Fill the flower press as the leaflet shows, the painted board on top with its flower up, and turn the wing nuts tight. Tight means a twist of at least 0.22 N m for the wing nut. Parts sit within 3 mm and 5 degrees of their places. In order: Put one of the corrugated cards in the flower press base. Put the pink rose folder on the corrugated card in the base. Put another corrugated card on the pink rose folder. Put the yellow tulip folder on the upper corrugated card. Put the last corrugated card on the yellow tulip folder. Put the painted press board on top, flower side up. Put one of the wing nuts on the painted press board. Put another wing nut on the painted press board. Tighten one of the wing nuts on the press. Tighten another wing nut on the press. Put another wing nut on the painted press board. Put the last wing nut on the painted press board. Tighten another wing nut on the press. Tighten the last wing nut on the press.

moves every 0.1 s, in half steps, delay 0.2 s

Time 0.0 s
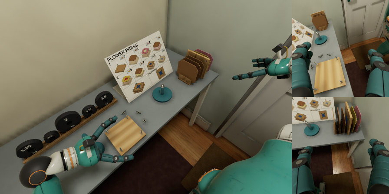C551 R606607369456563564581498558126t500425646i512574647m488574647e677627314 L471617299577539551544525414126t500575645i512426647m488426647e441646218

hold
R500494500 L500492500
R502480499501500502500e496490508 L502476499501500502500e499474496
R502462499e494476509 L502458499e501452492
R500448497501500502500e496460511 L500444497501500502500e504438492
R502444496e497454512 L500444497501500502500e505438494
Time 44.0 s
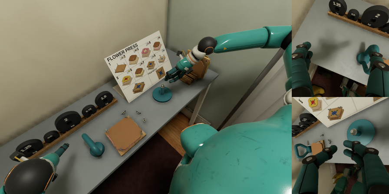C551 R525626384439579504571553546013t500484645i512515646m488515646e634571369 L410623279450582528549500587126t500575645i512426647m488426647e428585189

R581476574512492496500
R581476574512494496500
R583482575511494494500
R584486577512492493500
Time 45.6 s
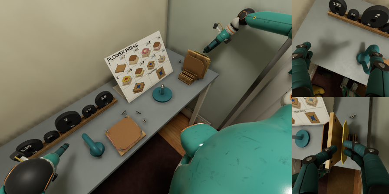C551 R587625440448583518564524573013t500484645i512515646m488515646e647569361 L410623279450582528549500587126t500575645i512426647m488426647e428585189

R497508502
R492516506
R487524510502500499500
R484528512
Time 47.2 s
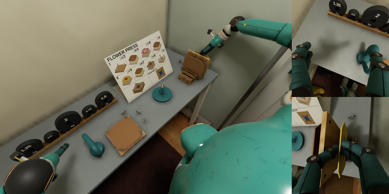C551 R583634444448584519564523573001t500490646i512509647m488509647e642575365 L410623279450582528549500587126t500575645i512426647m488426647e428585189

Rt500522488i500485493m500485492
Rt500520489
R500498500500502500500i500485493m500485493
R500490500505504496500
R499476498508506491500
R498456497513512485500
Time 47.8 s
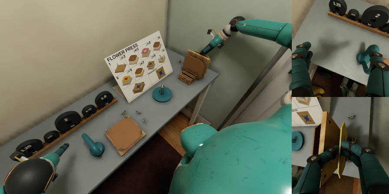C551 R583634444449584520564522573000t500493645i512508646m488508646e642575364 L410623279450582528549500587126t500575645i512426647m488426647e428585189

R496438498517516479500
R496424498515512483500
R499416498507508490500
R500402500504504495500
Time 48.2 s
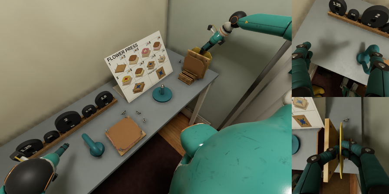C551 R583626444460586531572508569000t500494645i512508646m488508646e645568362 L410623279450582528549500587126t500575645i512426647m488426647e428585189

R497394500
R490392490498500501500e490470500
R479398479496500505500e490472500
R461410462494500509500e493474498
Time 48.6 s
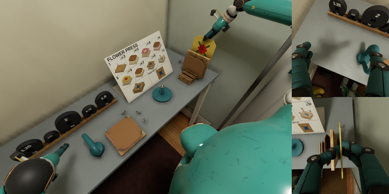C551 R582605444465587536575502566000t500494644i512508646m488508646e645561361 L410623279450582528549500587126t500575645i512426647m488426647e428585189

R443426445493500510500
R432444434491500512500
R427456427491500512500
R422472424491500512500
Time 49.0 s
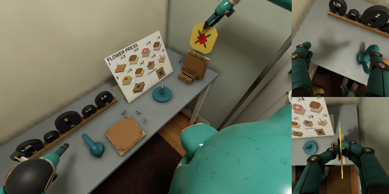C551 R574586436461586533574509566000t500494644i512508646m488508646e643556361 L410623279450582528549500587126t500575645i512426647m488426647e428585189

R419484421490500513500
R418496419490500513500
R418504419491500512500
R418514419491500512500
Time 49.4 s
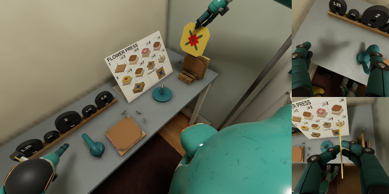C551 R557579419453584528573520565000t500494644i512508646m488508646e642554361 L410623279450582528549500587126t500575645i512426647m488426647e428585189

R419520421491500512500t500518490m500484492e480500513
R419526421490500510500
R419530421492500509500
R419536421493498510500
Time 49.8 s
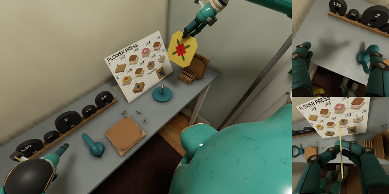C551 R540581401446581523572530563000t500494644i512508646m488508646e638555363 L410623279450582528549500587126t500575645i512426647m488426647e428585189

R418542419491498512500
R421546419490500510500
R421546419490500510500
R419548421490500510500e434522525
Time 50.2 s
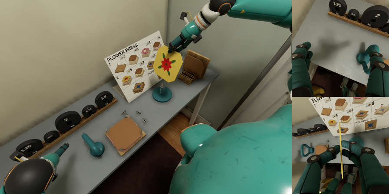C551 R522589384441578518569538561000t500494644i512508646m488508646e630558369 L410623279450582528549500587126t500575645i512426647m488426647e428585189

R421552422490500510500
R422552421492500509500
R425558424490500510500
R426554426491498512500
